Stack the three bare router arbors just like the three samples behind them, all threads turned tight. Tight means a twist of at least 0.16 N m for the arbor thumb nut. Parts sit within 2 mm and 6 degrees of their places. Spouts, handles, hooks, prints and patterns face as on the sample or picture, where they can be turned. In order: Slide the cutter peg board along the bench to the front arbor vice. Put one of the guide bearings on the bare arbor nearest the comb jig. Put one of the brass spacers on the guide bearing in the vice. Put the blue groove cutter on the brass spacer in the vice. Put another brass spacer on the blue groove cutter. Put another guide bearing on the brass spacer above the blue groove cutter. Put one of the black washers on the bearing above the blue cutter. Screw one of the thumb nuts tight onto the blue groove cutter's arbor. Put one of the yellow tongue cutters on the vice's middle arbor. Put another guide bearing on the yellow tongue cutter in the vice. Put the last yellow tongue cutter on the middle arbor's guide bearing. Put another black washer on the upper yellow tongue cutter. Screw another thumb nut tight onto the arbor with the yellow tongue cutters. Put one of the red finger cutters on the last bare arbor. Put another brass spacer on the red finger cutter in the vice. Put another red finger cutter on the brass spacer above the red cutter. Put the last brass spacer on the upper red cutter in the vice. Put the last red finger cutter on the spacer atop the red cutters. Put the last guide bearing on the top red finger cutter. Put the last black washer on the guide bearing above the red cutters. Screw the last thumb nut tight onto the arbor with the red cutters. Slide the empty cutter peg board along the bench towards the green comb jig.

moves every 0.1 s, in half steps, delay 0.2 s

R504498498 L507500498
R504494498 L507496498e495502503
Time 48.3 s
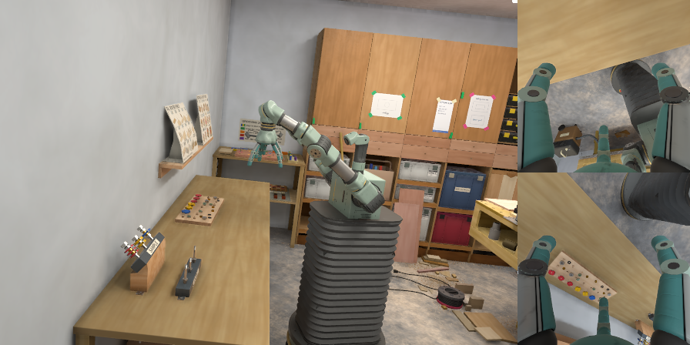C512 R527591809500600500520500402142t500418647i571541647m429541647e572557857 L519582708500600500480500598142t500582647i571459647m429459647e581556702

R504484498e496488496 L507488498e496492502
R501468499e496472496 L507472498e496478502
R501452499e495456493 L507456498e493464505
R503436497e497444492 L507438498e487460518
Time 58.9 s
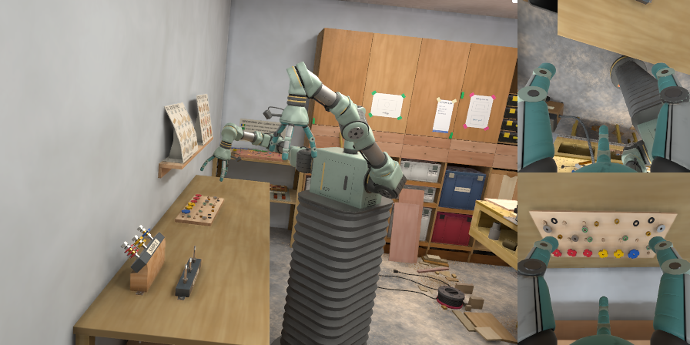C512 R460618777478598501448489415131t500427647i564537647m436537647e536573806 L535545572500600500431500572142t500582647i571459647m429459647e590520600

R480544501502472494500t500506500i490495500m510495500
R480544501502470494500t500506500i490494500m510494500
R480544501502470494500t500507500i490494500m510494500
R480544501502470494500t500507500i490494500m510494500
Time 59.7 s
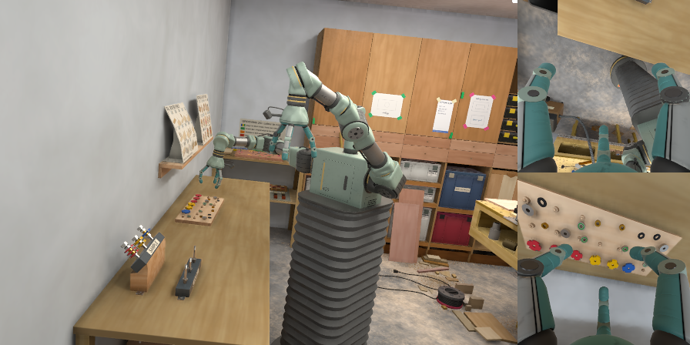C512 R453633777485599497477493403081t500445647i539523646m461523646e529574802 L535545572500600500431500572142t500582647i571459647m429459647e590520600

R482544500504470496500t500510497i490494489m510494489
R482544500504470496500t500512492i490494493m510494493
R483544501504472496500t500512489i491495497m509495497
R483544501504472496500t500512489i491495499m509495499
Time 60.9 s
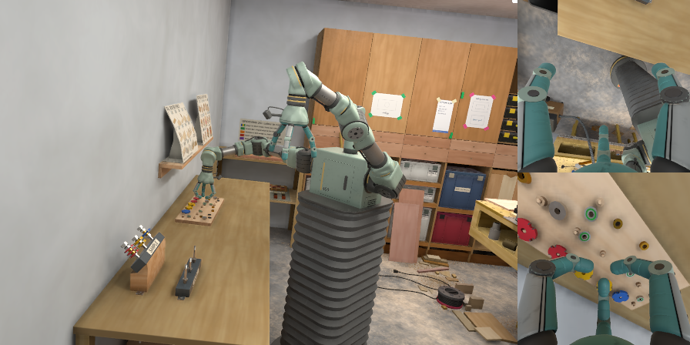C512 R445655778494600499522500402025t500477633i516509633m484509633e515577793 L535545572500600500431500572142t500582647i571459647m429459647e590520600

R503508500t500503499i496498498m504498498
Rt500506498i493496496m507496496
Rt500502501i502501501m498501501
Rt500500501
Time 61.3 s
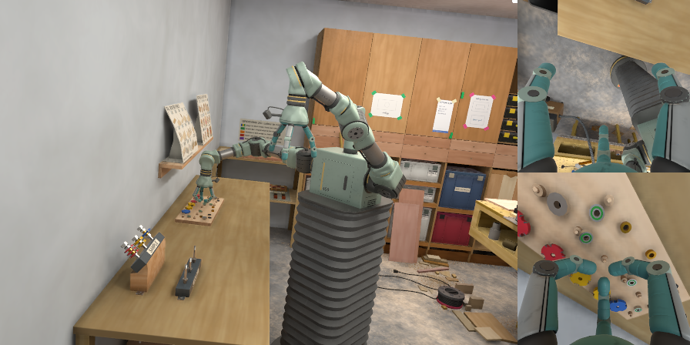C512 R445658778495600500528501404018t500481632i513508631m487508631e514577792 L535545572500600500431500572142t500582647i571459647m429459647e590520600

hold
R503500500
R503512500
R506526500
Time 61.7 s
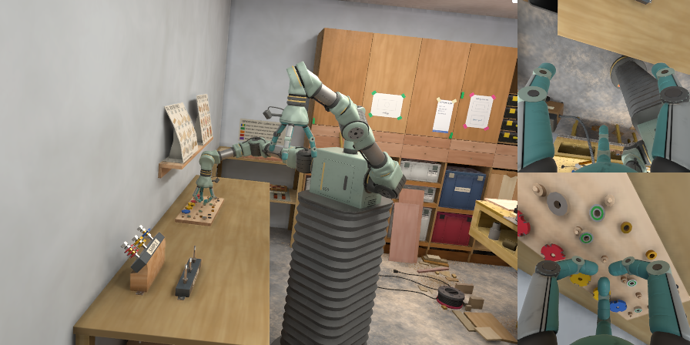C512 R445658778495600500528501404020t500482632i515509632m485509632e514577792 L535545572500600500431500572142t500582647i571459647m429459647e590520600

R506536500501500499500
R506538500
R504530501
R504522501
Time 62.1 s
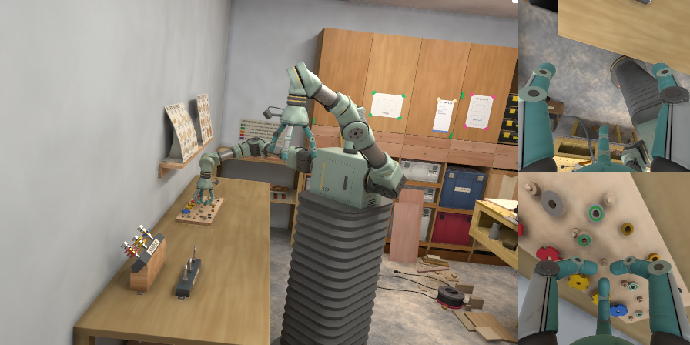C512 R445663778496600500528502404021t500482632i516509633m484509633e512578791 L535545572500600500431500572142t500582647i571459647m429459647e590520600

hold
R503504500
hold
hold
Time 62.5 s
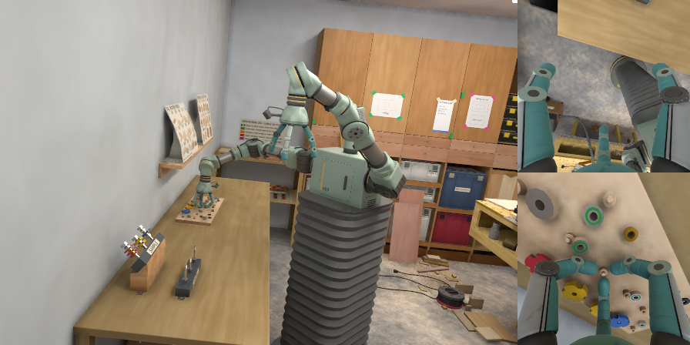C512 R445667778496600500529502404021t500482632i516509633m484509633e511578790 L535545572500600500431500572142t500582647i571459647m429459647e590520600

hold
Rt500505500i497498500m504498500
Ri496498500m504497500
Rt500505500i496498500m504497500
Rt500504500i496498500m504497500
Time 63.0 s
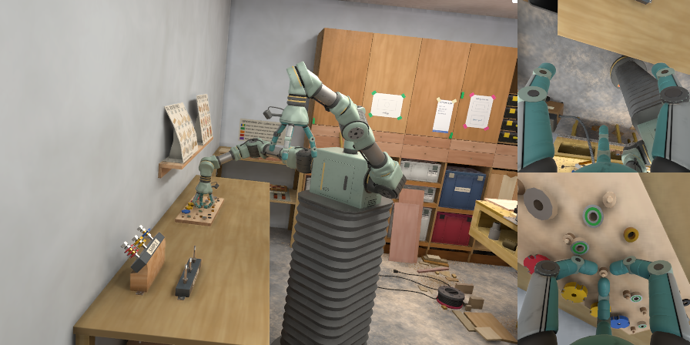C512 R445667778496600500528502404018t500484632i515509632m486509633e511578790 L535545572500600500431500572142t500582647i571459647m429459647e590520600

Rt500504500i496498500m505498500
Rt500499500i496498500m505498500
Rt500503497i496497497m505497496
Rt500509493i488493490m513493489
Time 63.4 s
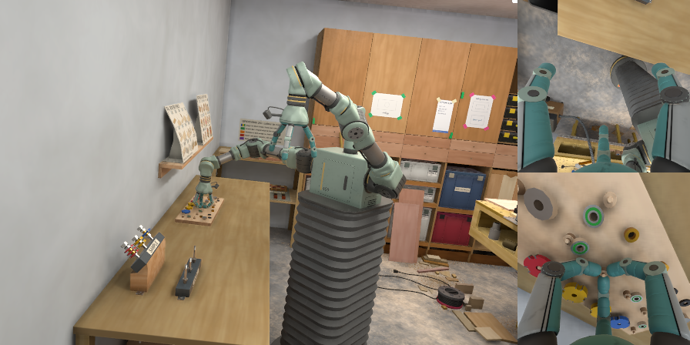C512 R445667778496600500528502404009t500487633i511507633m490506634e511578790 L535545572500600500431500572142t500582647i571459647m429459647e590520600

Rt500516488i481489481m519489480
Rt500516487i480488480m520488479
Rt500516488m520488480
hold
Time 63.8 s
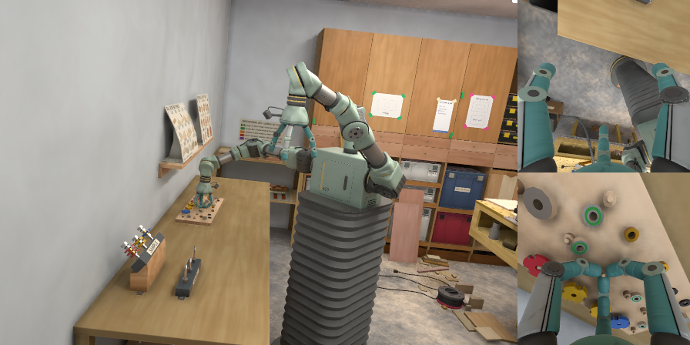C512 R445667778496600501528502404007t500488632i510506632m491505632e511579790 L535545572500600500431500572142t500582647i571459647m429459647e590520600

R505496497
R516496479
R529496459
R544496429499500499500
R554496409e506502505
R562496397498498496500e501506501 Le494504500
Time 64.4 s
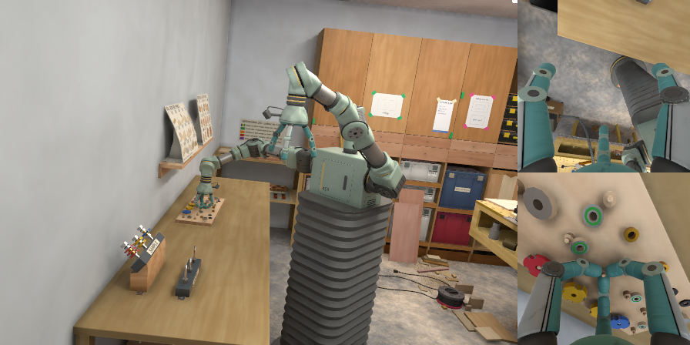C512 R447667774496600501528502404007t500488632i510506632m491505632e512578791 L534545572500600500431500572142t500582647i571459647m429459647e590520600

R563496393
R563496393
R563496393
R566496393500500497500
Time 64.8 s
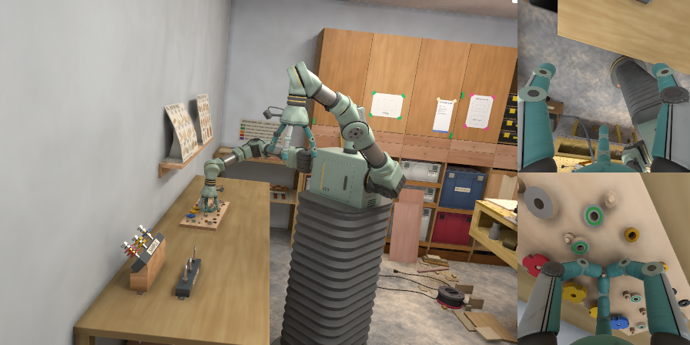C512 R456667759497600501529501404007t500488632i510506632m491505632e513578792 L535545572500600500431500572142t500582647i571459647m429459647e591520600

R566496393
R564496391
R564496391498500496500
R564496391
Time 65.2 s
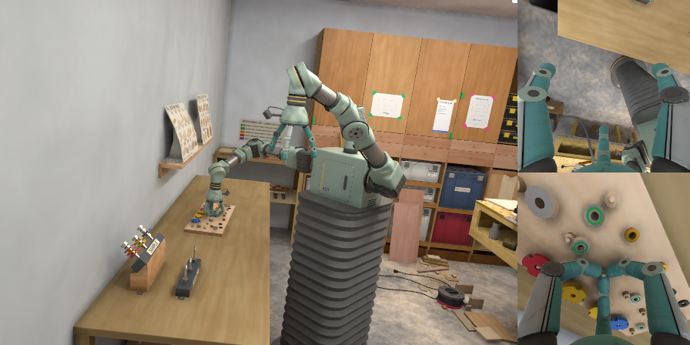C512 R465667743498600501529501404007t500488632i510506632m491505632e510579789 L535545572500600500431500572142t500582647i571459647m429459647e591520600

R564496394
R558496404
R549496421
R534496447
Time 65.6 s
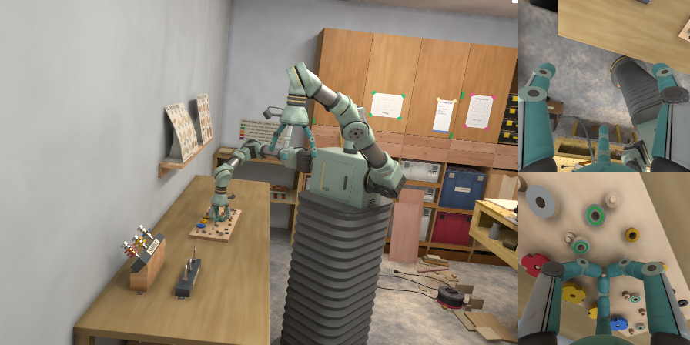C512 R474667726499600501528501404007t500488632i510506632m490505632e505580784 L535545572500600500431500572142t500582647i571459647m429459647e591520600

hold
hold
hold
R507496495
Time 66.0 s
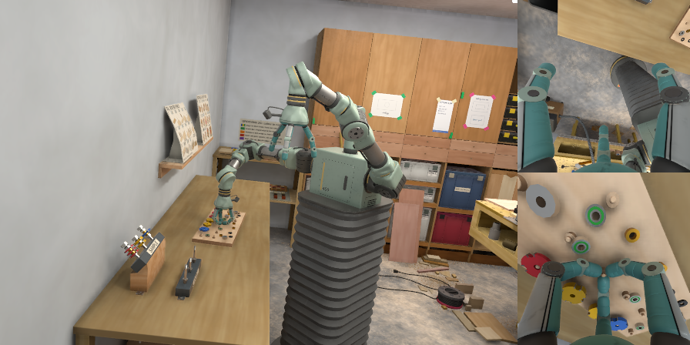C512 R477667721500600500528501404007t500488632i510506632m490505632e503581781 L535545572500600500431500572142t500582647i571459647m429459647e591520600

hold
B500501500
B502508500
B505521500
Rt500515489i480487479m520488481 B508536500
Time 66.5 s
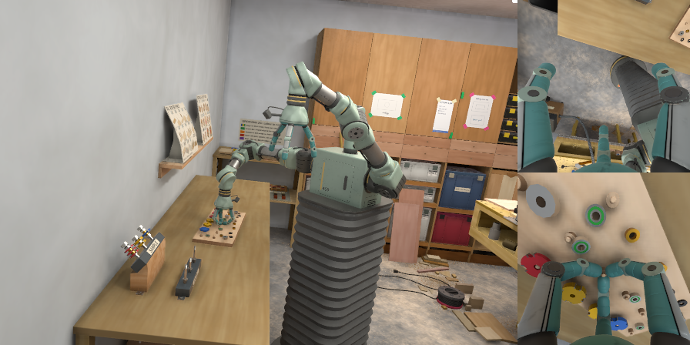C512 R477667721500600500528500404007t500488632i510506632m490505632e503581780 L535545572500600500431500572142t500582647i571459647m429459647e591520599

B511548500
B513557501
B514560501
B513558500
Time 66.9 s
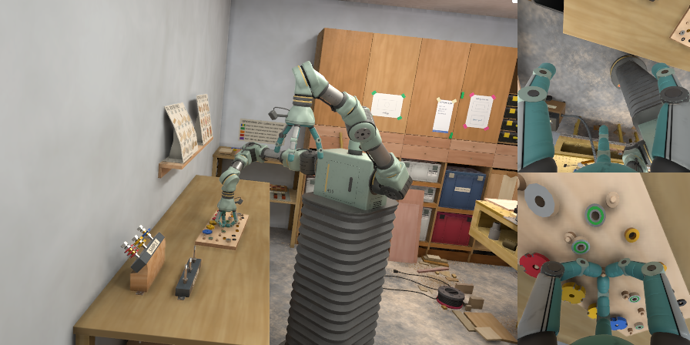C512 R485667708500600500528500404007t500488632i510506632m490505632e512581764 L543545559500600500431500572142t500582647i571459647m429459647e601520582

B512550500
R499498510499500499500 B509539500
R498498509 B506525500
R498498506 B503511500
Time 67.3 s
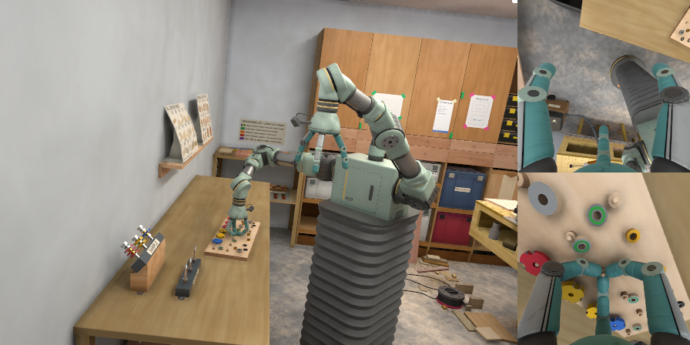C512 R498667686500600501529501404007t500488632i510506632m490504632e523581746 L556545536500600501431499572142t500582647i571459647m429459647e612520565

B505506500
B510510500
B519519499
B526528500
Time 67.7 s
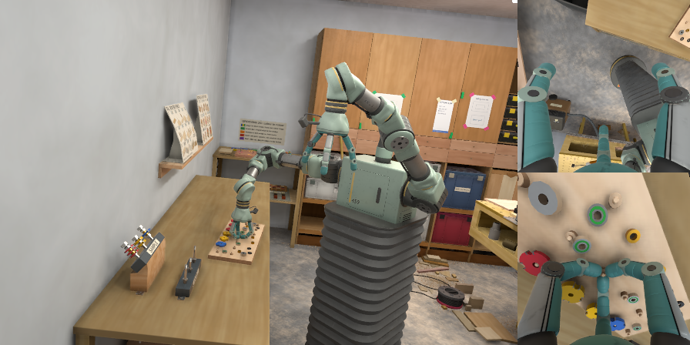C512 R500667682501600500528500404007t500488632i510506632m490504632e525581741 L557544534500600499431500572142t500582647i571459647m429459647e613520560

B533536501
B539542501
B544546500
B546549500
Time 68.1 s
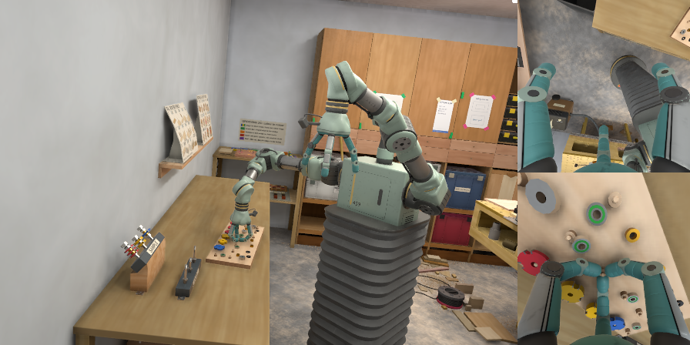C512 R500667662500600500529500404007t500487632i510505632m490504632e524581721 L558545513500600500431500572142t500582647i571459647m429459647e614520540

B547551499
B548552499
B548552500
B546550501
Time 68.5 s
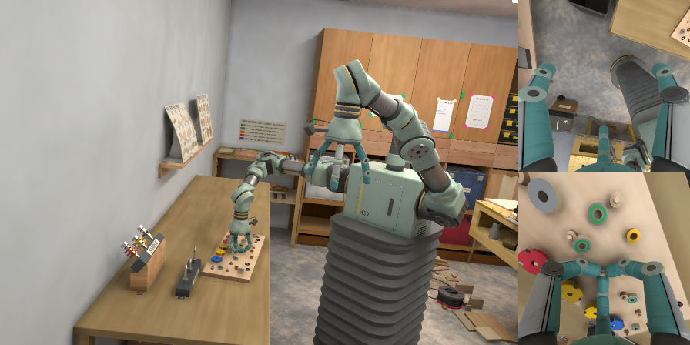C512 R500667637500600500528500404007t500487632i510505632m490504632e526581694 L558545489500600500431500572142t500582647i571459647m429459647e614520512

B543546500
B539541500
B534536500
B527529500
